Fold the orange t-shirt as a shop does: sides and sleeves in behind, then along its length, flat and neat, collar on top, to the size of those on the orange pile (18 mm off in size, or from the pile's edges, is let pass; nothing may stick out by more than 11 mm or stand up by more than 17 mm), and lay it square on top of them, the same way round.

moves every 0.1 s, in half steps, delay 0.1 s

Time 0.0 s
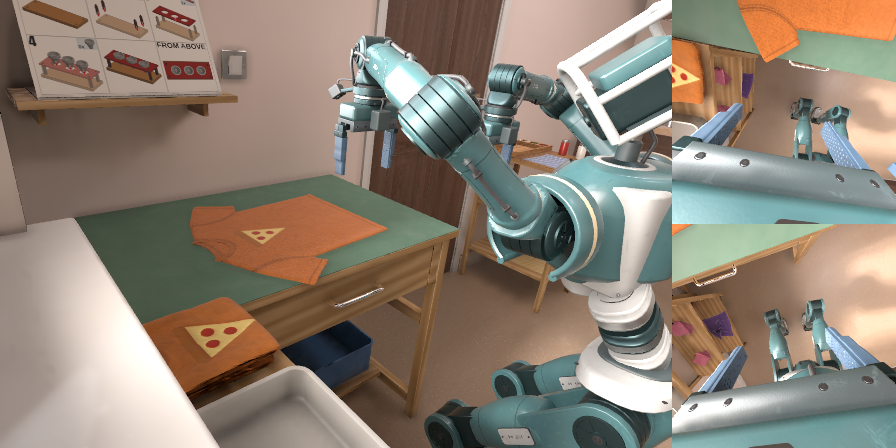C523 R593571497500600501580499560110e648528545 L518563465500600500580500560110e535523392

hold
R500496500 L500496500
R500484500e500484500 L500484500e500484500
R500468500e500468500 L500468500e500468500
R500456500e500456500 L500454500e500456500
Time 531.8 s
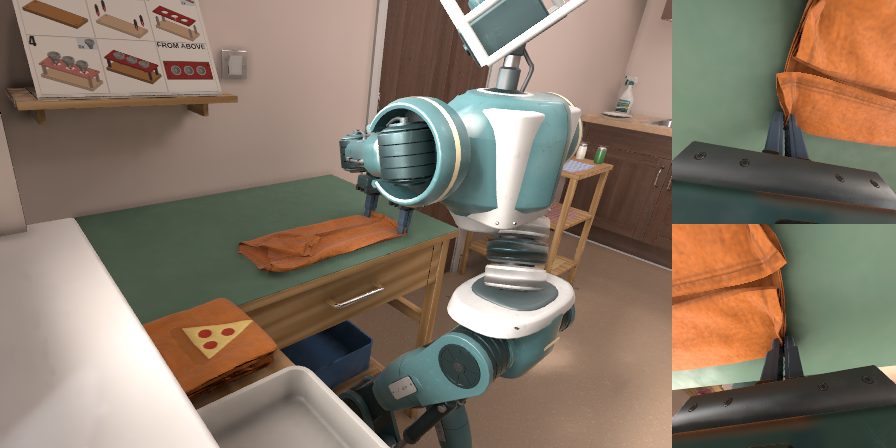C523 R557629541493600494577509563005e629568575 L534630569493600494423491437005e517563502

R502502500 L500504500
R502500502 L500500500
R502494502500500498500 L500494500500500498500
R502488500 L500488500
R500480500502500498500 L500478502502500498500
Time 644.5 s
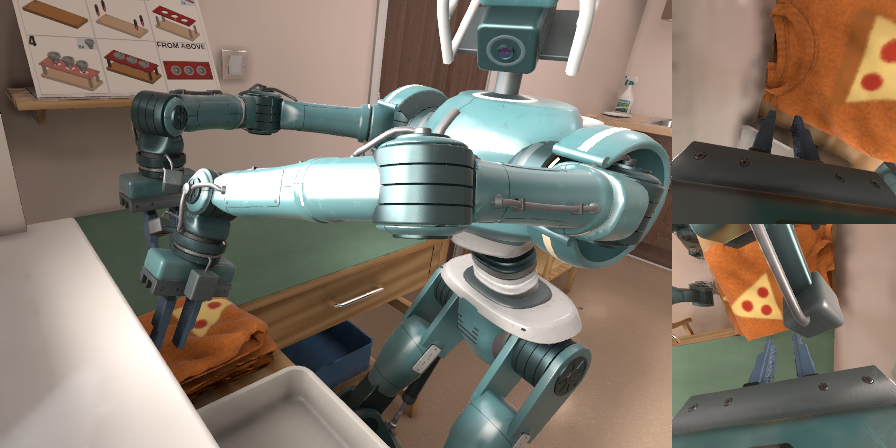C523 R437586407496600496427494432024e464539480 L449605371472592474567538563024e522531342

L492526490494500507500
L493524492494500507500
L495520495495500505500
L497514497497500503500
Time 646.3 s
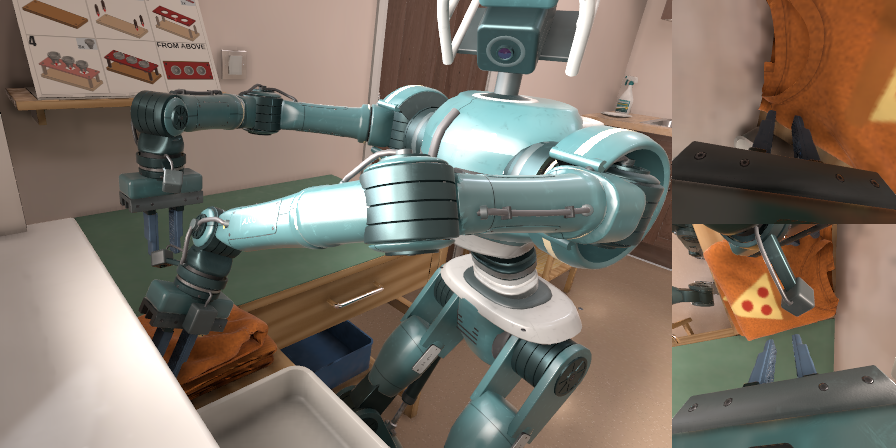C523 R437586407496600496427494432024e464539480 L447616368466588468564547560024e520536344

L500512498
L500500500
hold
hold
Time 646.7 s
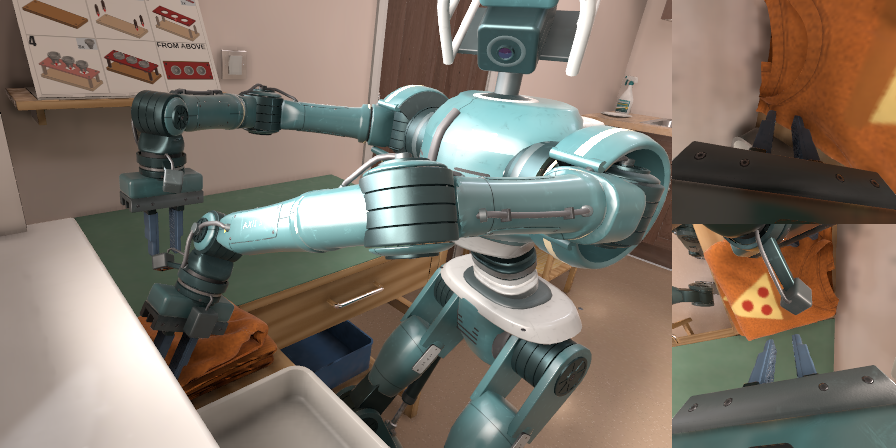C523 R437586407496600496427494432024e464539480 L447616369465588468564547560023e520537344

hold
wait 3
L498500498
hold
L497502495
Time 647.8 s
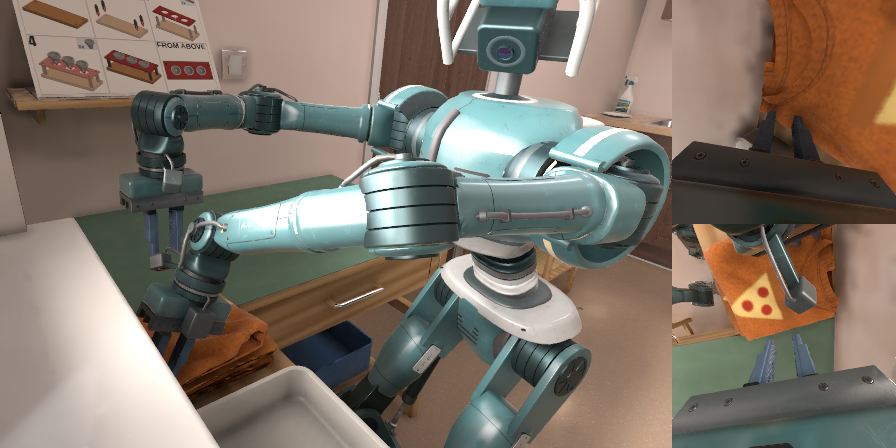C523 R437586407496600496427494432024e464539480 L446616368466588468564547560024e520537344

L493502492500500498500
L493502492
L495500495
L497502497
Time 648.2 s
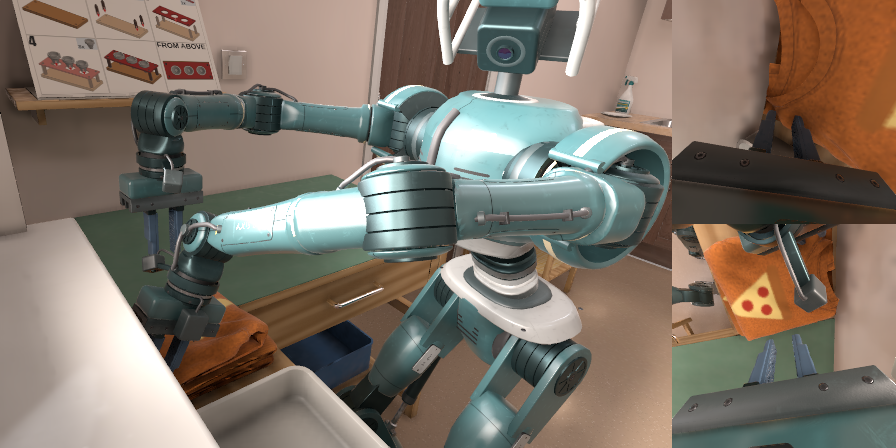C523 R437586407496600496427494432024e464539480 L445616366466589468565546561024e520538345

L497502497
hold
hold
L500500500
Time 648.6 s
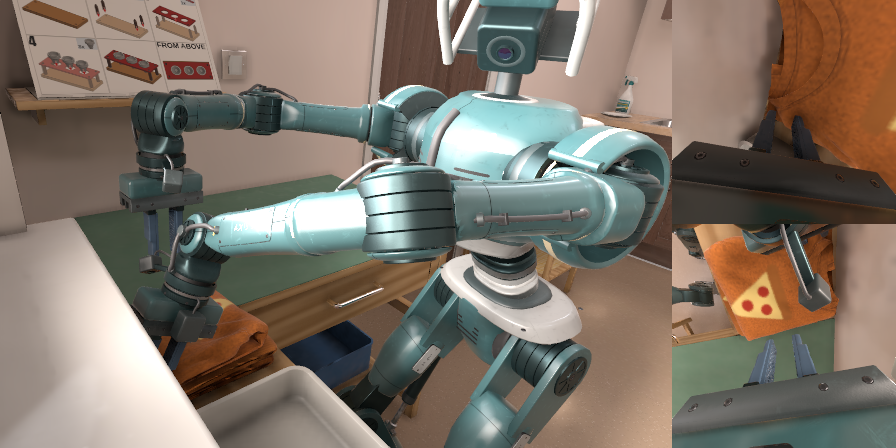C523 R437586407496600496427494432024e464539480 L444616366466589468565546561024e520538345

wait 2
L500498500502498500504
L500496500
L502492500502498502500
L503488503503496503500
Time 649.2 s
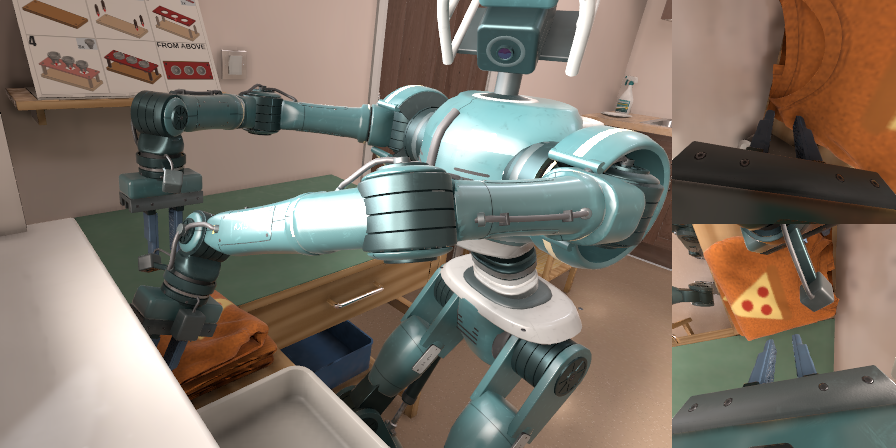C523 R437586407496600496427494432024e464539480 L444616366467589468564546562028e520538345

L503484503506494501500
L503484503506492501500
L503486503508490502500
L505490503509486504500
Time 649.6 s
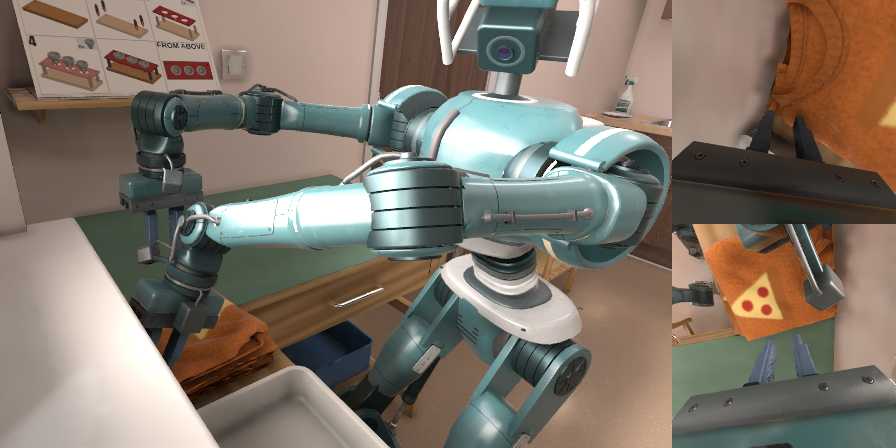C523 R437586407496600496427494432024e464539480 L445613366467589470560545566028e521536343

L505492503513480505500
L505492503517476506500
L505494503519472506500
L505496503519472506500e506498489
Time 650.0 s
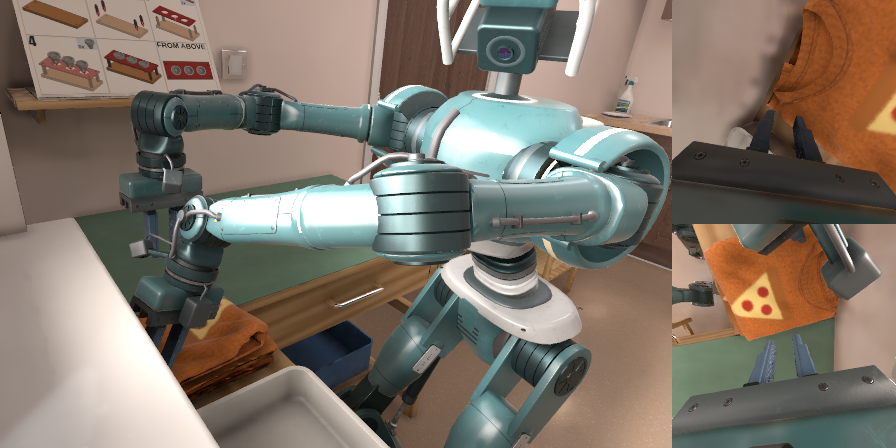C523 R437586407496600496427494432024e464539480 L446611367468591475547539579028e522536341

L504494501517472506500
L504494501517472506500
L506496501519472506500
L506498501519472506500
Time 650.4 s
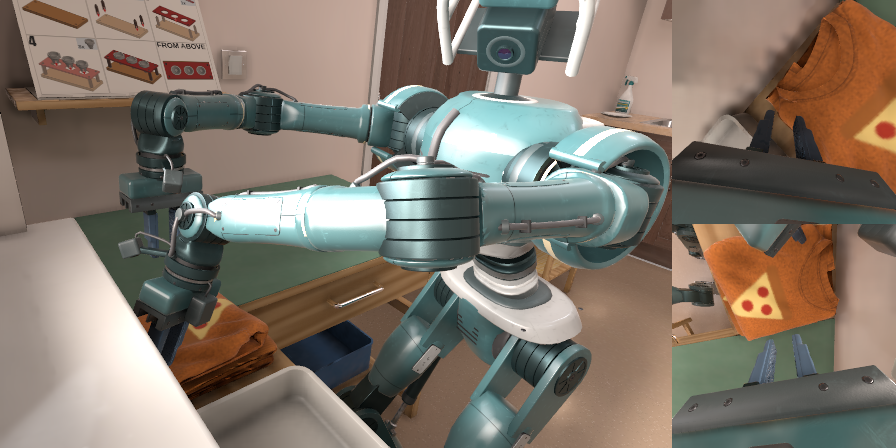C523 R437586407496600496427494432024e464539480 L447610367469593480528529592028e523536338

L504496501519472506500
L503498503518472504500
L504500501518472504500
L504500501518472504500e511500486
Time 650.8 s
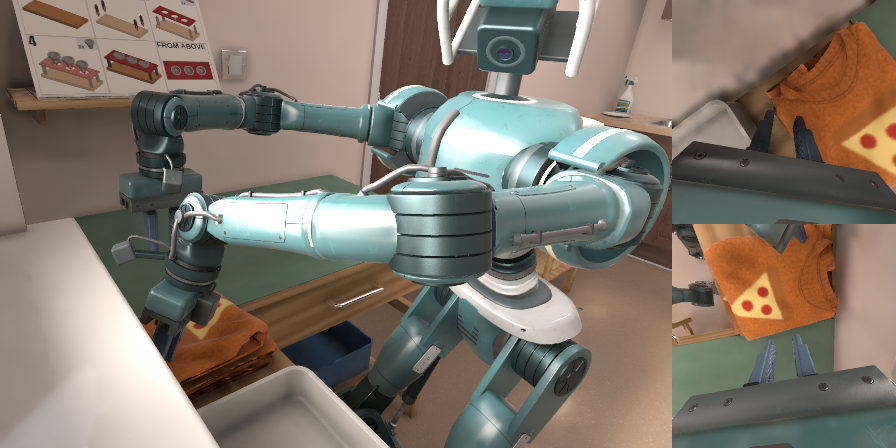C523 R437586407496600496427494432024e464539480 L448609368469594486507516598028e525537335

L504500501520472504500
L502502500518472504500
L502506500518472502500
L502504500518472502500
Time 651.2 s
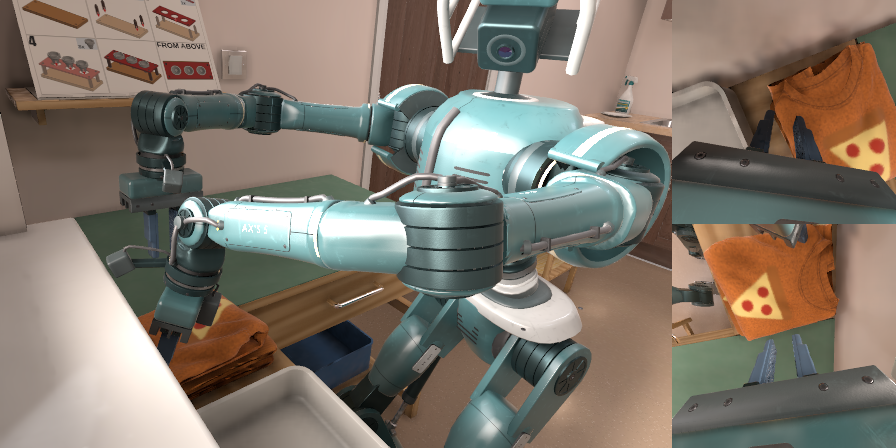C523 R437586407496600496427494432024e464539480 L449609368468595492486503599028e527538333

L504506499518470502500
L504508501518470502500
L502510500518472502500
L502510500516472501500e508506491
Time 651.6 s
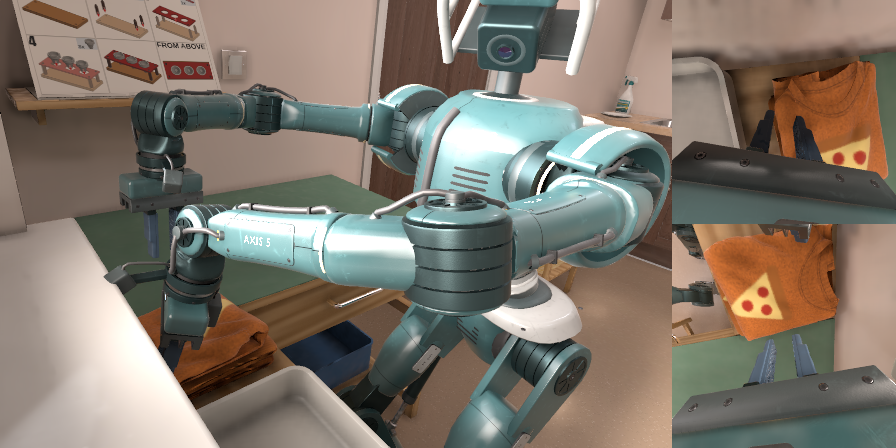C523 R437586407496600496427494432024e464539480 L449611368468595498465490593028e529541331

L502512500516472501500e506506493
L500510500518472502500e506510491
L500512498516476501500e506510491
L500510498512480501500
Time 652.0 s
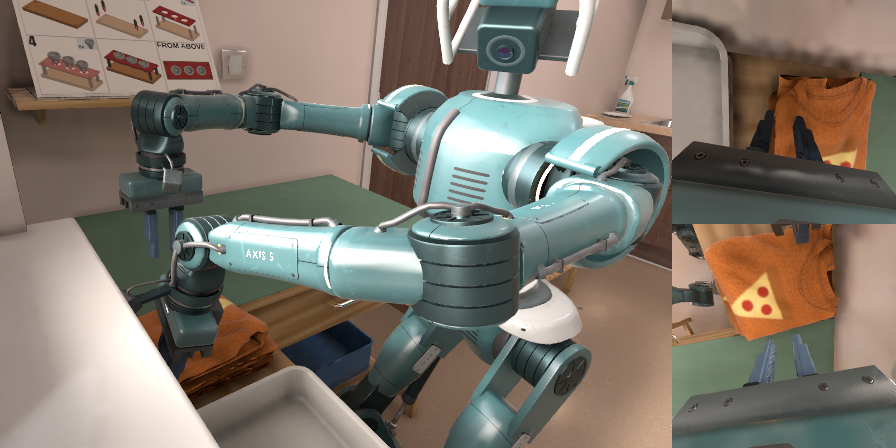C523 R437586407496600496427494432024e464539480 L449613368467594504447478582028e530543329

L502508500510484500500
L500504500508488502500
hold
L500502500
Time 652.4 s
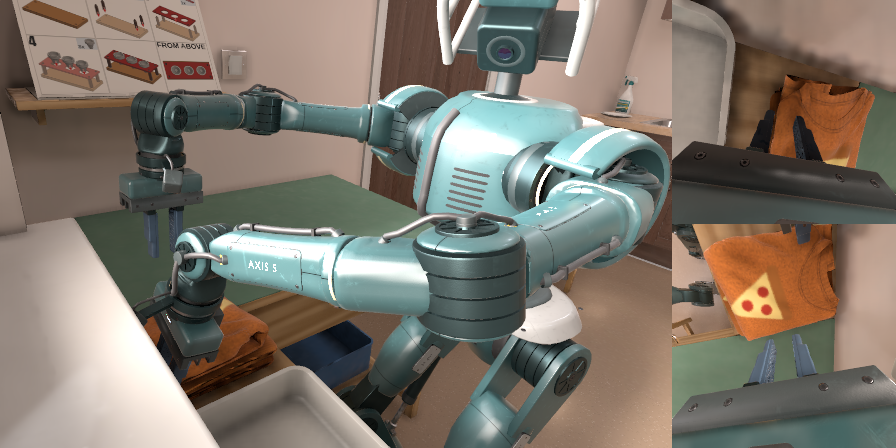C523 R437586407496600496427494432024e464539480 L450614367466594506439473574028e531544328

hold
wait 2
L498502500
L498506502
L496508501
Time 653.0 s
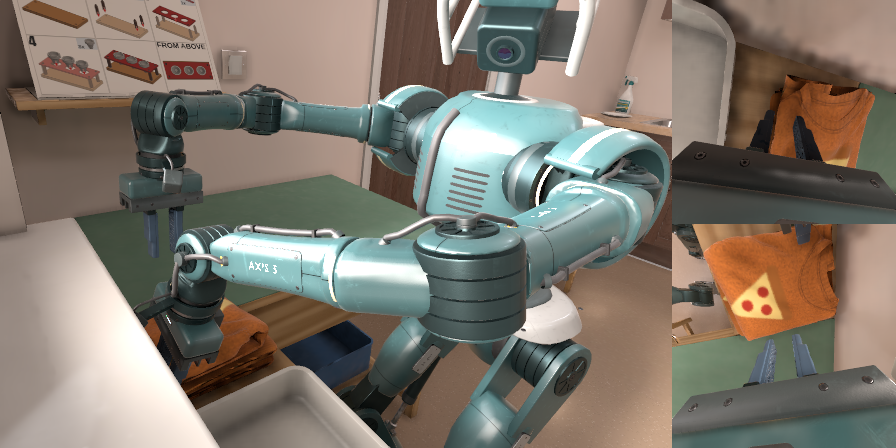C523 R437586407496600496427494432024e464539480 L449615367466594506439473574028e531545328

L496510501498500502500
L496512499
L498512500
L498512500
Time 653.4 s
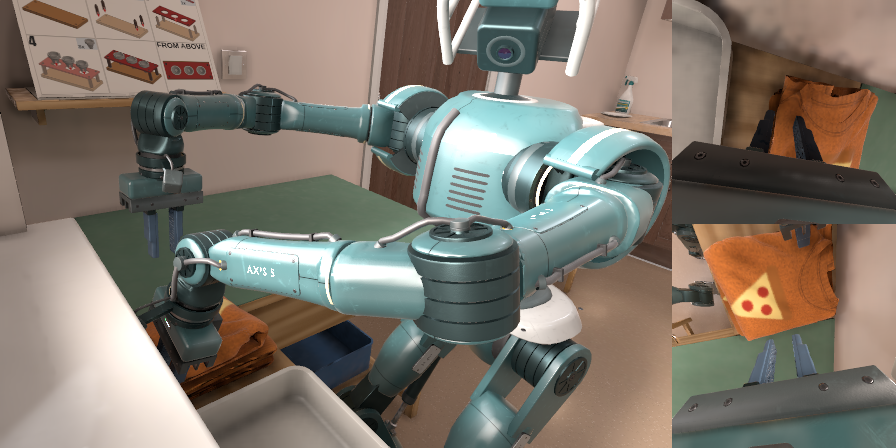C523 R437586407496600496427494432024e464539480 L449617368466594506439473574028e530546328

L500512502
L500512500
L500510500
L500510500
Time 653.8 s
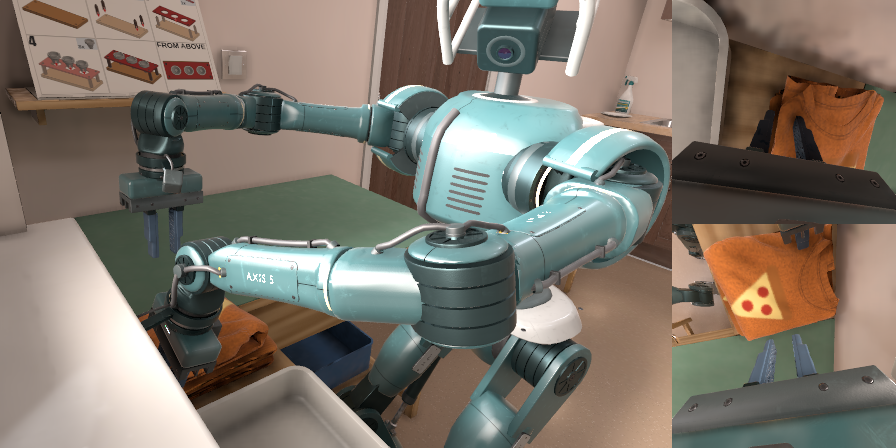C523 R437586407496600496427494432024e464539480 L448619368465594506439473574028e530547329

L500500500
hold
hold
hold
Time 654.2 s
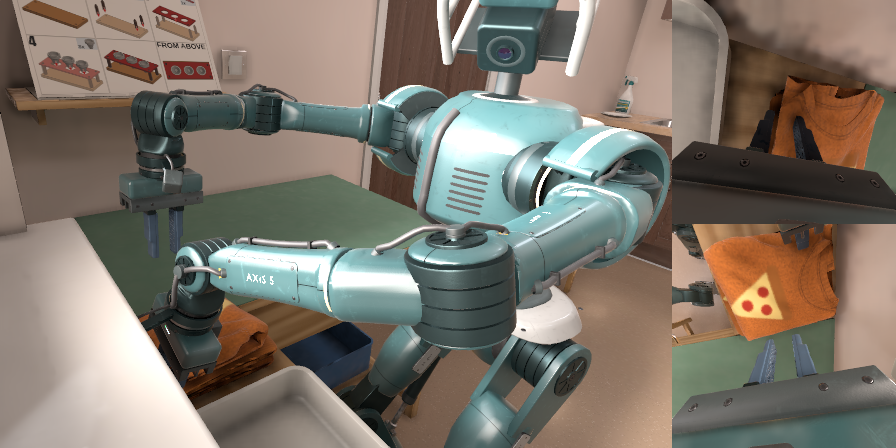C523 R437586407496600496427494432024e464539480 L448619368466594506439473574028e530547329

hold
hold
L500502500500500500472
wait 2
L500502498498500500500
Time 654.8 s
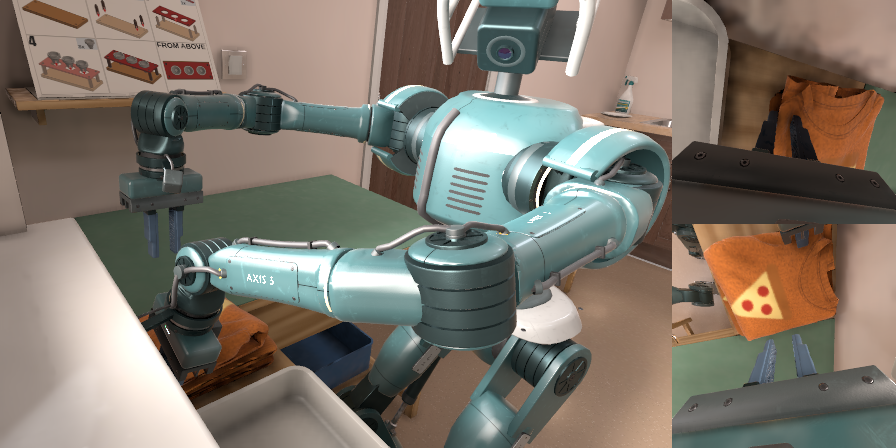C523 R437586407496600496427494432024e464539480 L448619368465594506439473574015e530547329

L500504498
hold
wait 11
L498502500
L498500500498500500500
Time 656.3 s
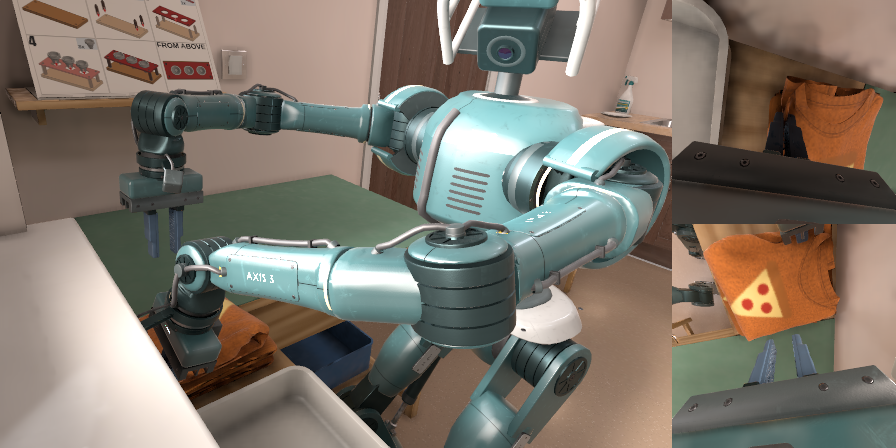C523 R437586407496600496427494432024e464539480 L448619368465594505439473575004e530547329

L498496498496498501500
L497492497496498501500
L496492499494500501500
L494494499494500501500
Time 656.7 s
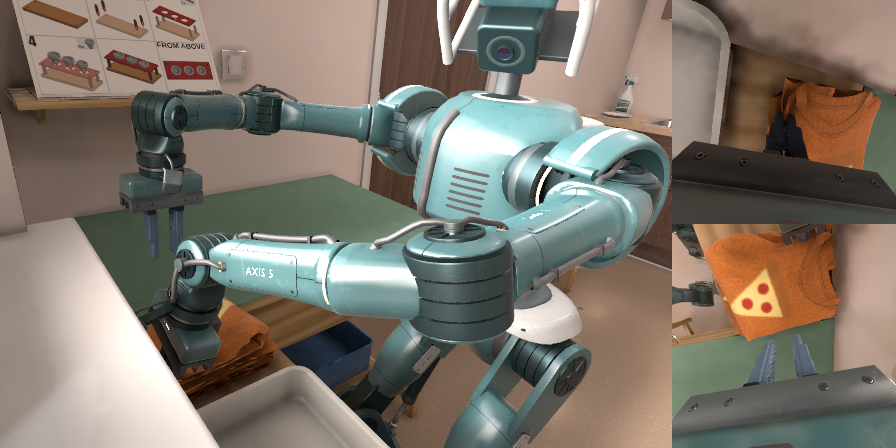C523 R437586407496600496427494432024e464539480 L448618367465594502438475575004e530546329

L495496497494498501500
L495498495496498501500
L493498494495500503500
L493498494495500505500
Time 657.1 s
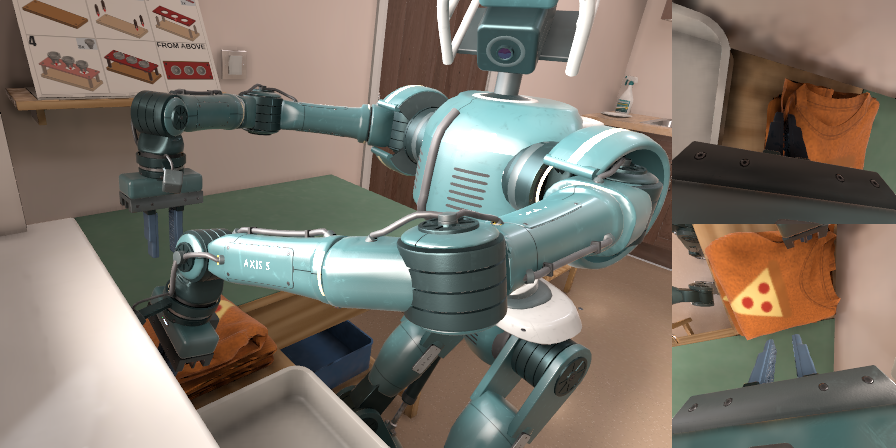C523 R437586407496600496427494432024e464539480 L447617367465594498438478575004e528545331

L491500494493500503500
L491500492493498503500
L491500492495498503500
L493500492495500503500
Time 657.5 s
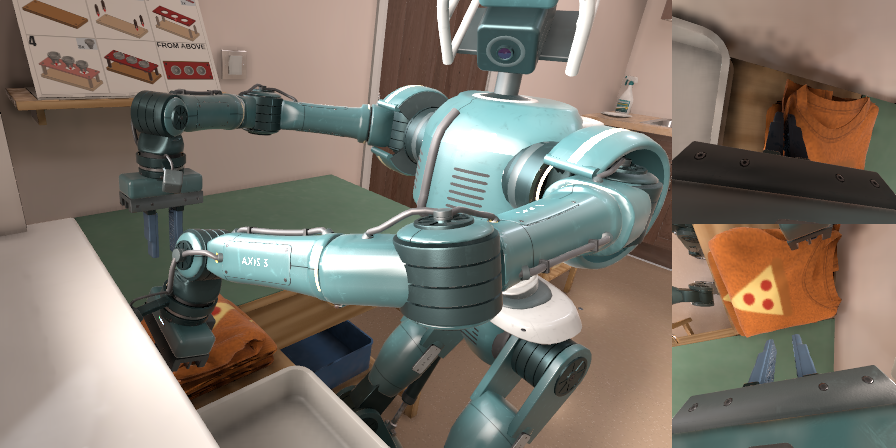C523 R437586407496600496427494432024e464539480 L445617365462592494438480576004e528545332

L493500492495500503500
L493500494495500503500
L495500497
L497500497
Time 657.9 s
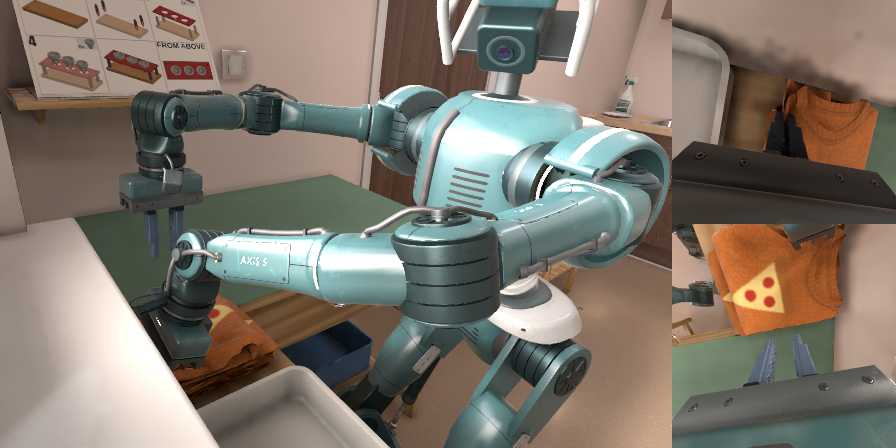C523 R437586407496600496427494432024e464539480 L444617364460591491439481576004e527545332

hold
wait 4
L502502500
L503502503
L503500505502500498500
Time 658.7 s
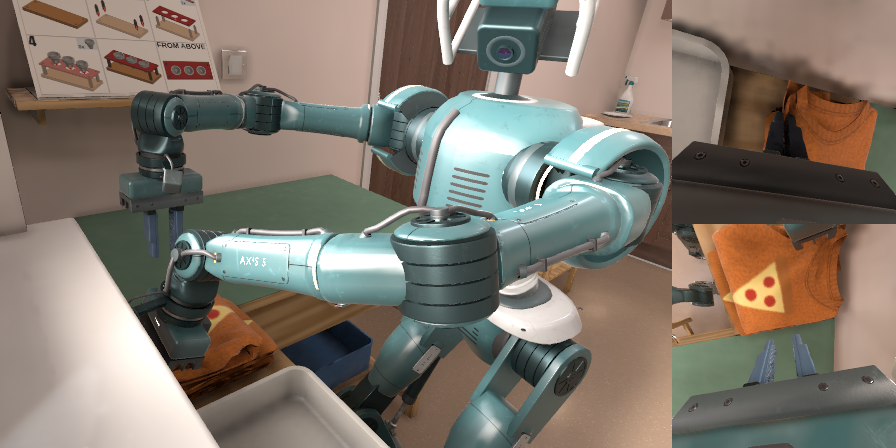C523 R437586407496600496427494432024e464539480 L444617364460591491439481576004e527545332

L503500507505498497500
L505500507
L506502510504500499500
L506500510505500497500
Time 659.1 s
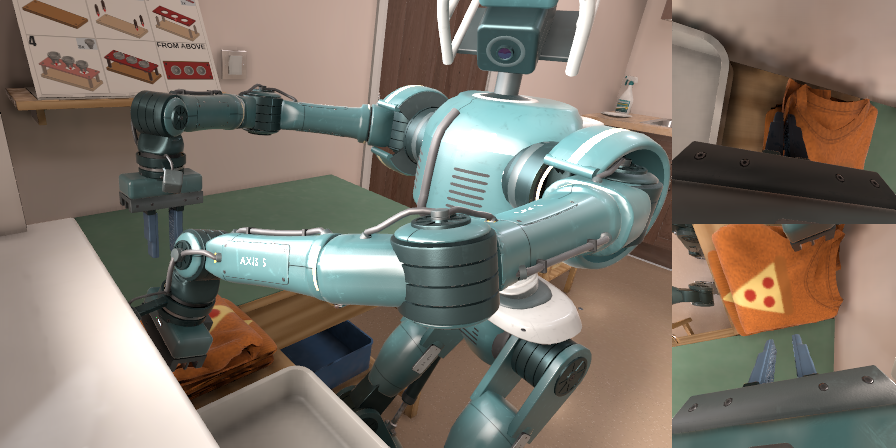C523 R437586407496600496427494432024e464539480 L445617365462592493438480575004e527545332

L504500509505500497500
L503500507
L503502505502500498500
L503500505
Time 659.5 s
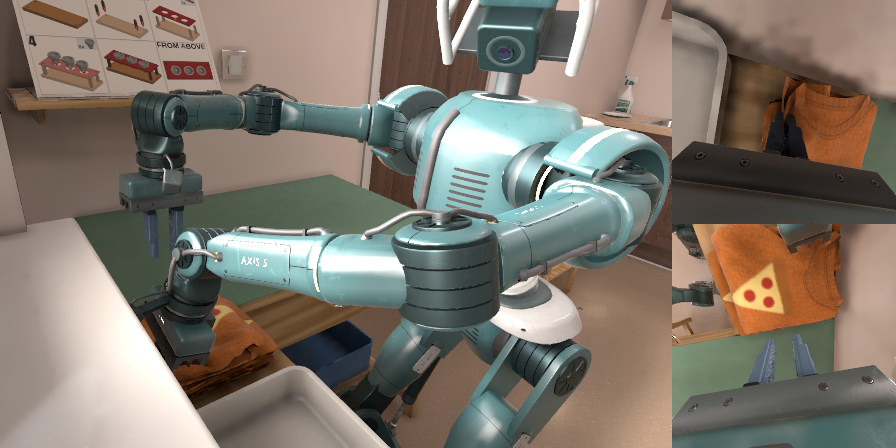C523 R437586407496600496427494432024e464539480 L445617367463593495437479575004e527546332

L502500502
hold
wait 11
R500502500500496500508
R502504502498492500500
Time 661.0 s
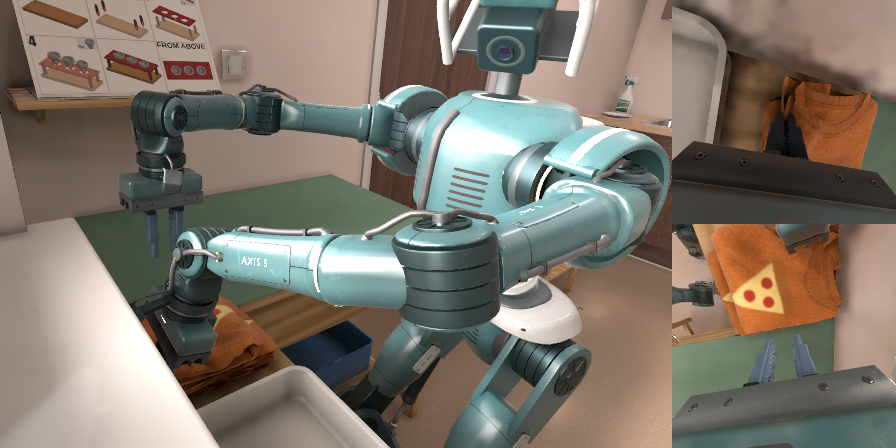C523 R437586407496600496427494432024e464539480 L446617367463593496437478575004e528546332

R501508504498488498500
R503510507498484498500
R503514507498478498500
R503516507497474497500
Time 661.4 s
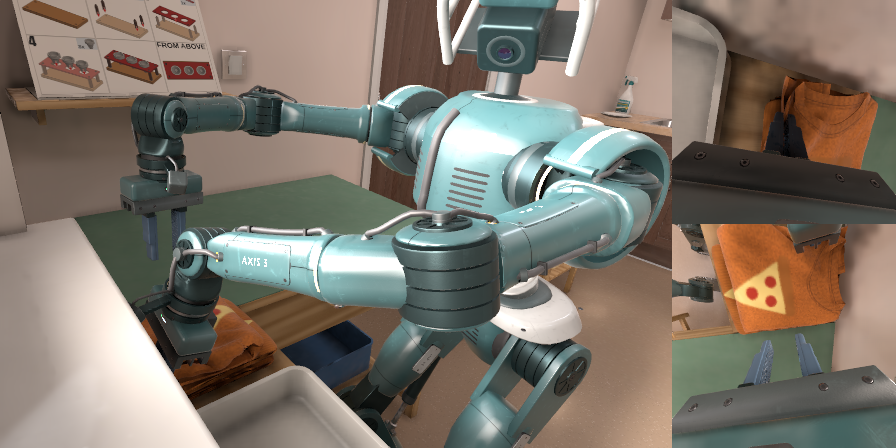C523 R437588408497600494433494426032e464540481 L446617367463593496437478575004e528546332

R503516507497474497500
R503516507497474497500
R505516507498474498500
R505516507498474498500
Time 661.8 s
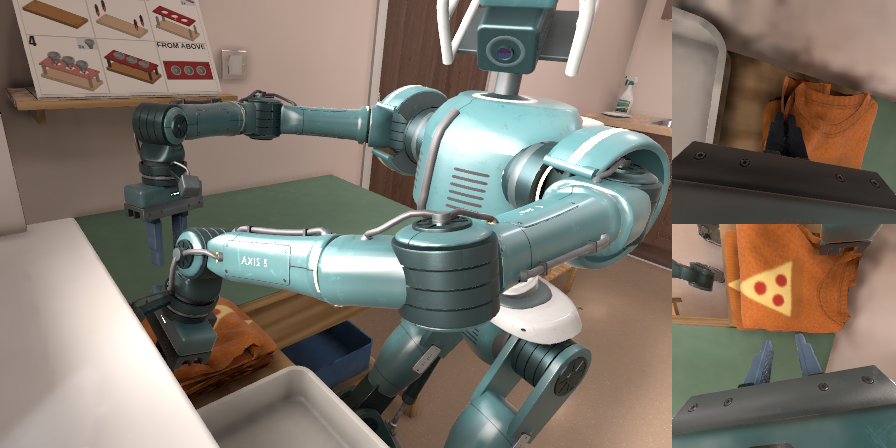C523 R438591410501600492448493415032e464543483 L446617367463593496437478575004e528546332

R505514507497472497500
R505514507497472497500
R505514507497474497500
R503514507497474497500
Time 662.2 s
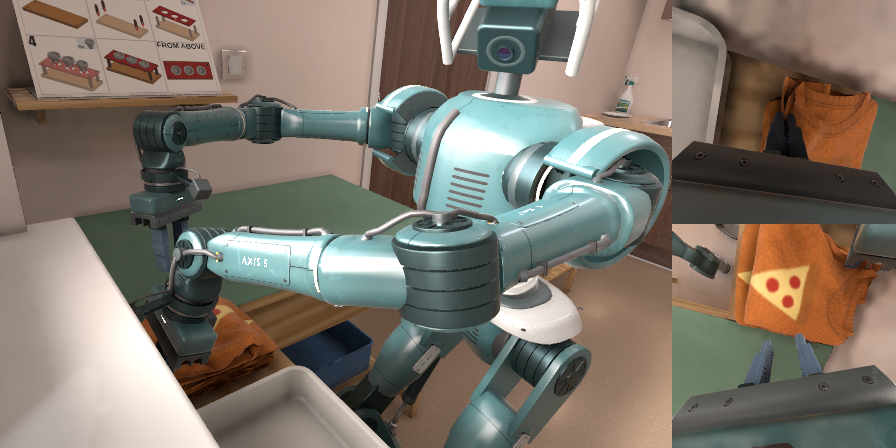C523 R439594411504599491467493406032e464545485 L446617367463593496437478575004e528546332

R503516507496472499500
R505516507494472501500e501506515
R505514507492472500500e501502516
R505514507492472500500
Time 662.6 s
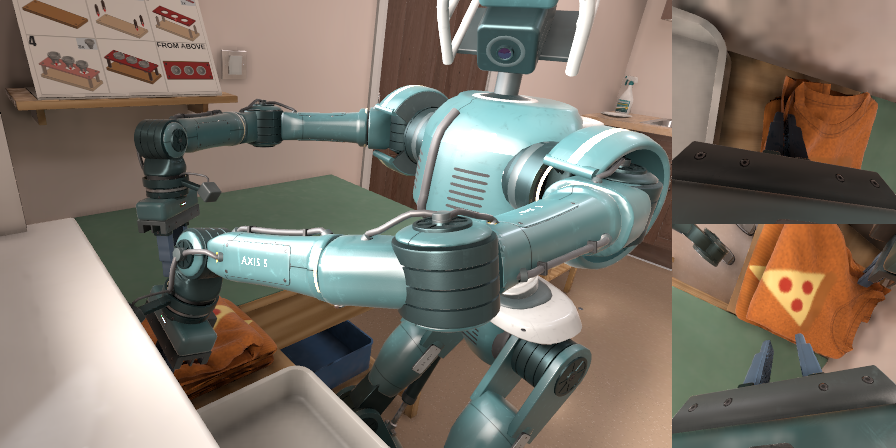C523 R440597412507599489486490402032e464547488 L446617367463593496437478575004e528546332

R505514505492472500500
R505514507492472500500
R505514507492472500500
R505514507494472501500
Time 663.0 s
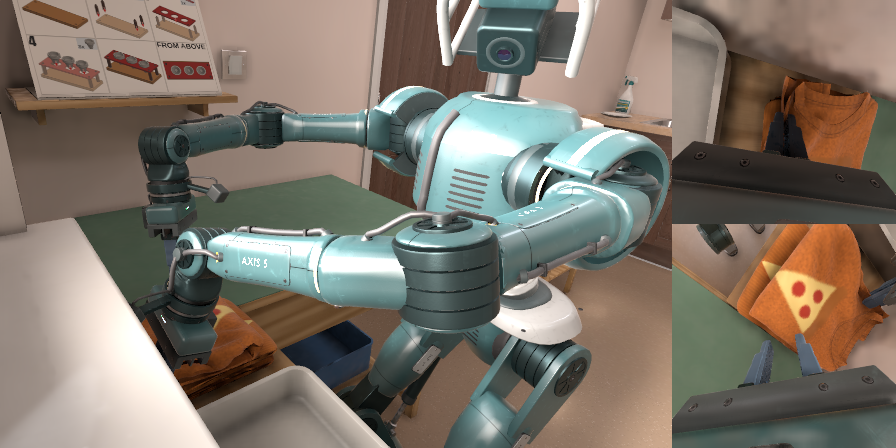C523 R441600414510598485507484402032e464549491 L446617367463593496437478575004e528546332

R505514505493470503500
R505514505491470502500
R505514505492472500500
R505514507492472500500
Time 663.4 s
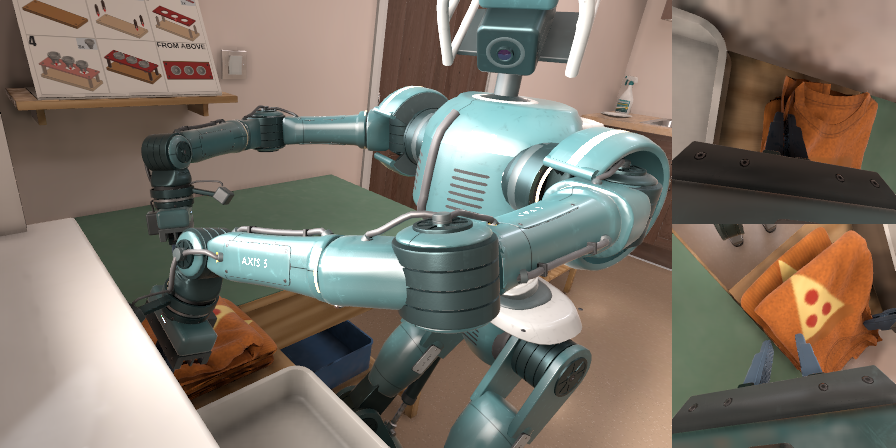C523 R442603415513598482528479406032e465552493 L446617367463593496437478575004e528546332

R505514507492472500500
R507514508492472500500
R505512505492472500500
R505512505492472500500
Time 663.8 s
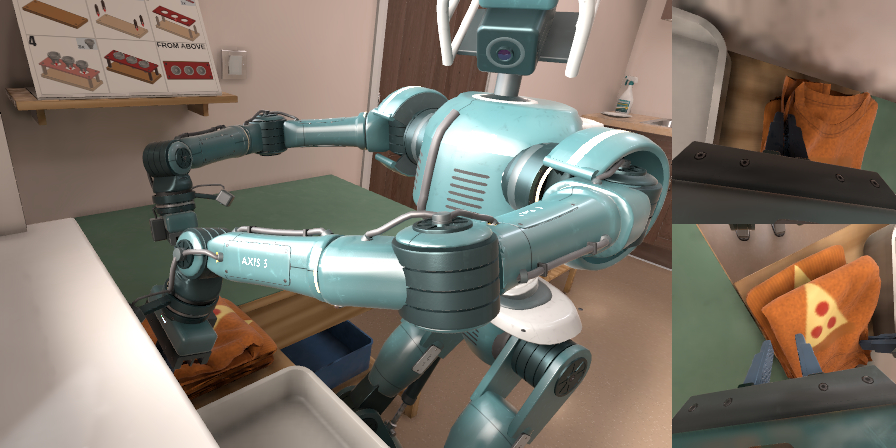C523 R443606417517596479547474416032e466554496 L446617367463593496437478575004e528546332

R505512505494476501500
R503510503496480501500e502502502
R503508503496484501500e500500500
R502504502496488501500e501500504
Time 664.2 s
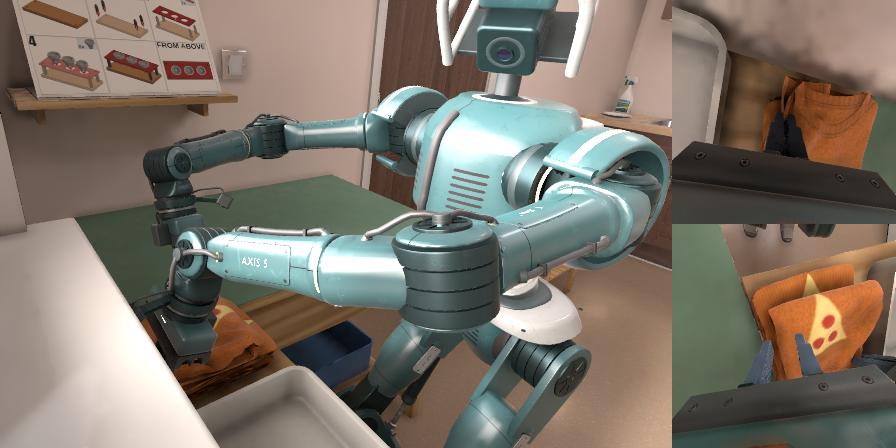C523 R444609418520595478561470427032e466556497 L446617367463593496437478575004e528546332

R502502502
hold
hold
hold
hold
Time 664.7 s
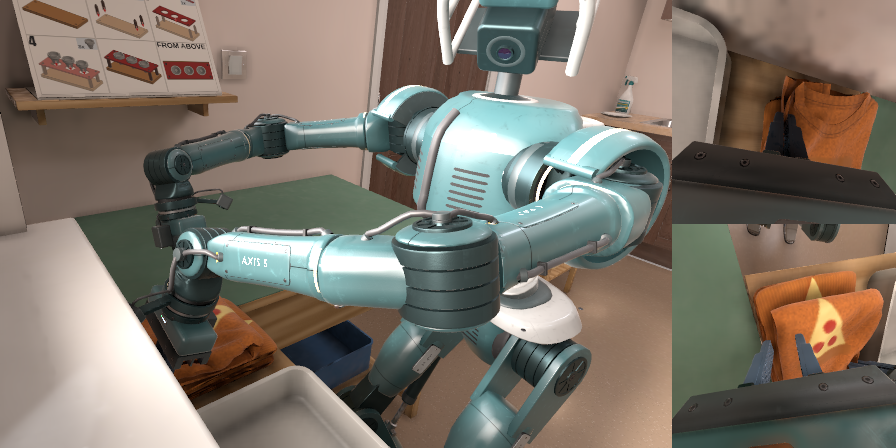C523 R444609418521595477565469431032e466556497 L446617367463593496437478575004e528546332

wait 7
R500504498
R502506498
R504510501
R504510501500500498500
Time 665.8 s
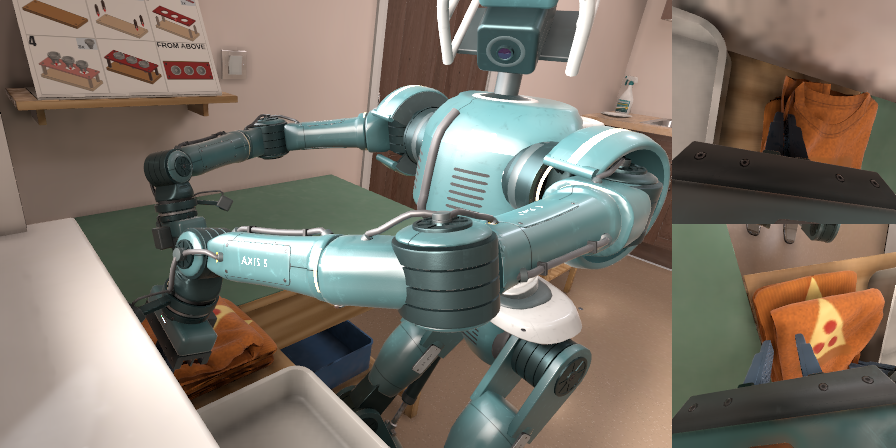C523 R445610418521595477565469431032e466556497 L446617367463593496437478575004e528546332

R502512500
R502512498
R502512498
R504510499498500500500
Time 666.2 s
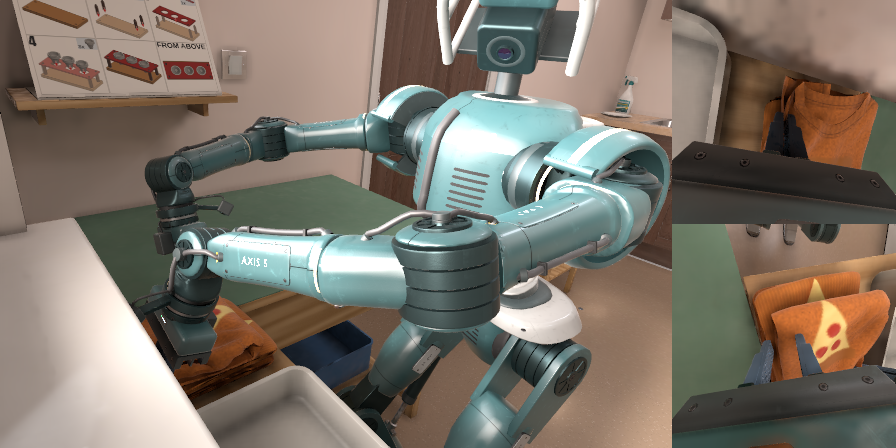C523 R445613418522595477565469431032e466558497 L446617367463593496437478575004e528546332

R502512500
R500512500
R500512500
R500512500
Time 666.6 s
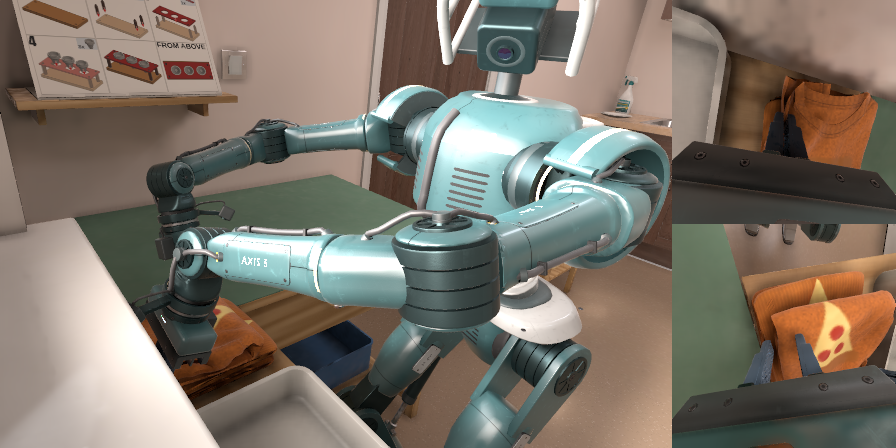C523 R446615417522595476565468431032e467559497 L446617367463593496437478575004e528546332

R500512500
R500512500
R500512500
R500512500
